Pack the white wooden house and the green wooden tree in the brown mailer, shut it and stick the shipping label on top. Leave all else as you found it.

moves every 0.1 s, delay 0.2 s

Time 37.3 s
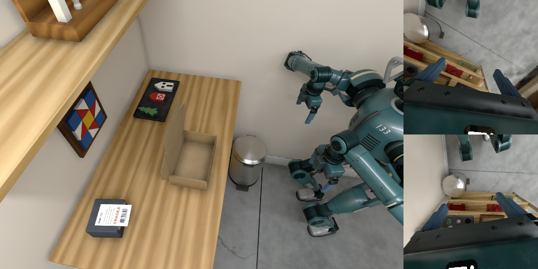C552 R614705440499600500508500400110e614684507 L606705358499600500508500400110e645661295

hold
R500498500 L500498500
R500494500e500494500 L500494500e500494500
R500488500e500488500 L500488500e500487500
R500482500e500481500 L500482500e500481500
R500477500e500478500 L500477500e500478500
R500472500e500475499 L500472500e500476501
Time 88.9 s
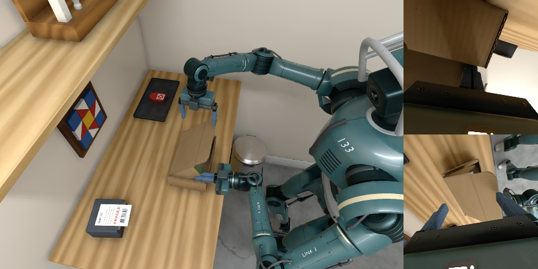C552 R495673398503600492595495471110e553640443 L493709359402510515485505401002e550694277

R498500498
hold
hold
hold
hold
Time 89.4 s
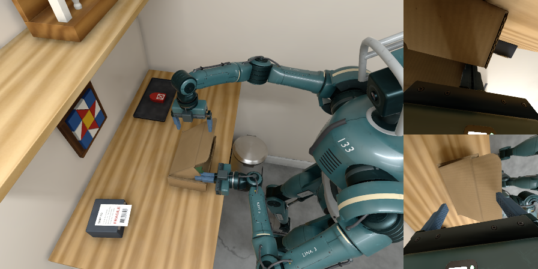C552 R492674391511599498597489481110e549638429 L493709360402510515485505401002e550694277

R500501499
hold
hold
hold
R503510497e501503504
R506519494500501500500e501507507
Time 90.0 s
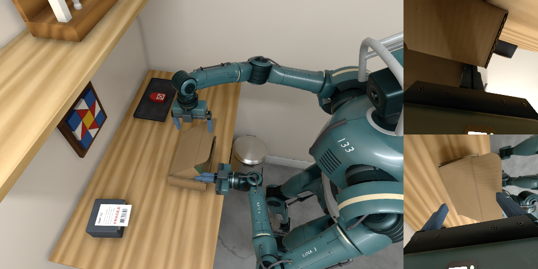C552 R492675391511599498597489480110e549638429 L493709359402510515485505401002e550694277

R508524495
R508523497
R506526499
R502527500500500501495
R497527501
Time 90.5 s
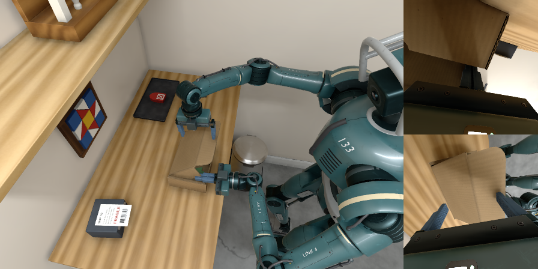C552 R496684389512599497597488480110e550642433 L493709359402510516485505401002e551694277

R495524502501500501492
R495520502501500501492
R496516501501500502492
R496512501501501502492
R496510501500501501492
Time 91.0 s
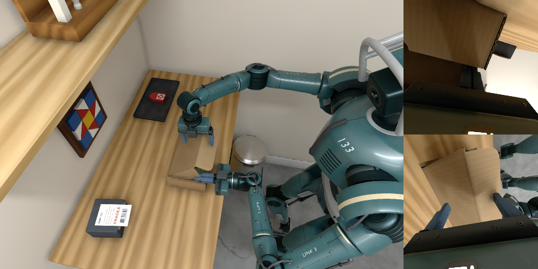C552 R495694389512599497597487480096e550648433 L493710359402511515486504401002e550694277

R496508501500500501492
R496507501500500501492
R496505501501500501492
R497503501501501501494
R498502501
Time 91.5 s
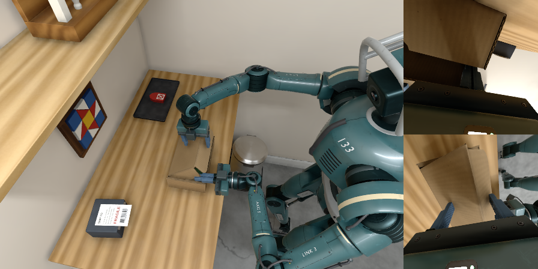C552 R494698389512599497597488480077e550650432 L492710359402511514486504401002e550694277

hold
R499501501500500501500 L502499501501501500516
hold
hold
L499501500
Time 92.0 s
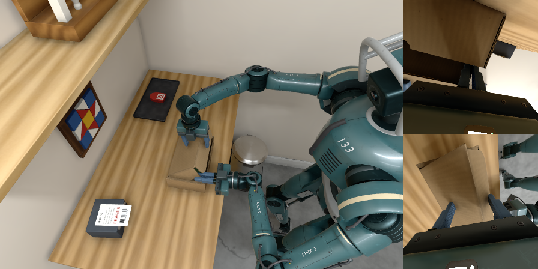C552 R494698389511599498597488480075e550650432 L493709359402511514486504401011e550694277

L502501499
L516499496
R499502501 L531496493499501500512
R498504501501500503500 L529495489494501500500
R498507501502500506492 L517496486489501500500e500494486
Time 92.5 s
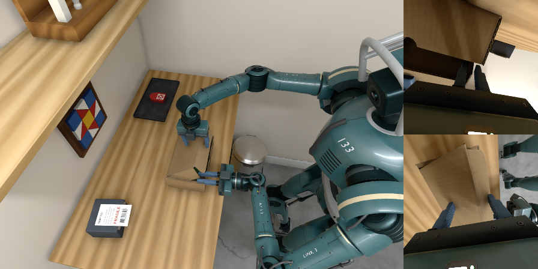C552 R494698389511599497597488480075e550650432 L499709358402511516485504401022e553695275

R499509501502500509500 L504496483485502501500e496487484
R500510501502500510500 L497495480482503501500e496484481
R501510500502500510492 L494496480481503501500e496483481
R502510500502500510496 L493496480481502501500e496482482
R505511500502500510500 L493496479480502500500e497482482
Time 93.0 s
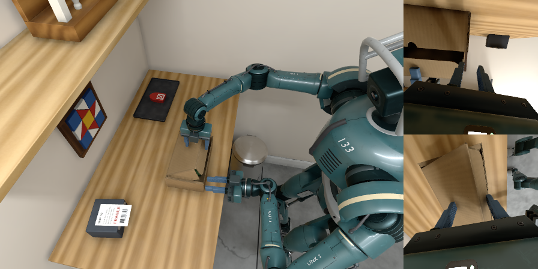C552 R493701389498600500598502480065e551651437 L503706350402514516482481403030e552691268

R504511500502500510497 L494495479480502500500e498482482
R503511500502500510500 L494496479481503501500e499482482
R503510500502500509500 L494496480481503501500e500481483
R502509500502500507500 L492496480481503500500
R502507500501501505518 L489497481481502500500
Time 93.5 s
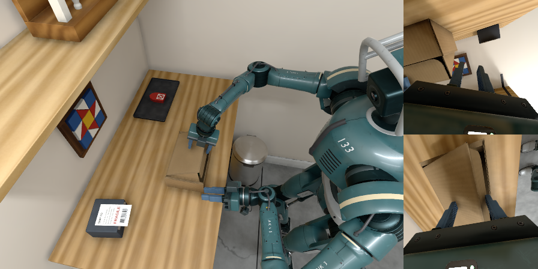C552 R495706389478597504595523480064e555654445 L500704338403519514478446419030e551680257

R505507500 L477501483481502501500
R509507499501500501531 L465504487481503501500
R509507499 L457506489481503501500e491484501
R509507499500500499527 L456507491481502500500e489486504
R511508499499500496500e501500502 L456508491481502500500e488488508
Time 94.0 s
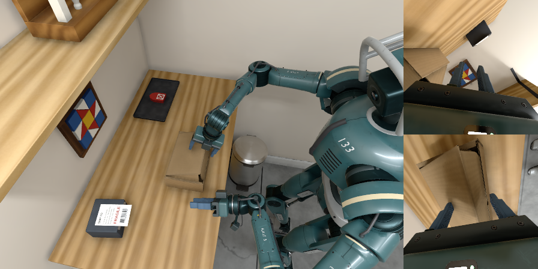C552 R498708388472596506594529480088e556656447 L488704330403522511475424441030e551673253

R512508498499500494500 L456508491481503500500
R509507499499500492500 L456508491481503501500
R508507498498500491500 L457508492481503501500
R506507499498500491500 L457508493481502500500
R505507499498500491500 L457508494481502500500e485493521
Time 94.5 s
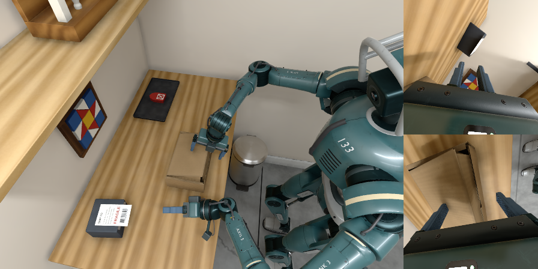C552 R503711387480598504596521480110e557656447 L463709325403525507474407475030e544667258

R505506499498500491500 L458509496484502500500e485493523
R504506499499500493500 L461508498487502501500
R503506500499500495500 L476506500
R502506500 L492503500
R501504500500500499500 L500501500500500499500
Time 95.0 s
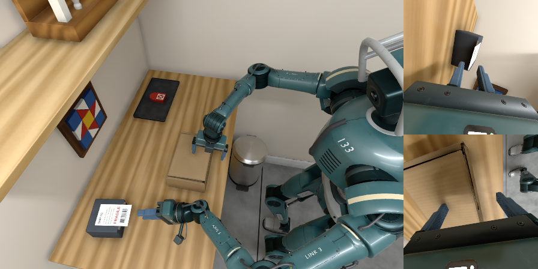C552 R505713387491600502597509480110e556658446 L443713323403525503475403501030e537665268

L501500500
hold
hold
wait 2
R499485501500500499492 L485503501500502500500
R495469501 L472505501500503500496
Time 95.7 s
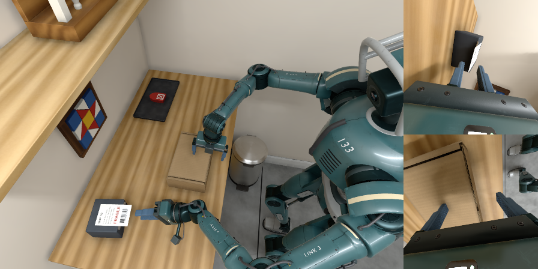C552 R505714387491600502597509479110e556658446 L443713323404526503474404501030e537665269

R483463501500500498500 L471503502500503500500
R474470501500500497492 L479501502500501500492
R467474501499500497500 L487498502
R464477501499500498492 L493498501500500500492
R462477502500500498500 L497497500
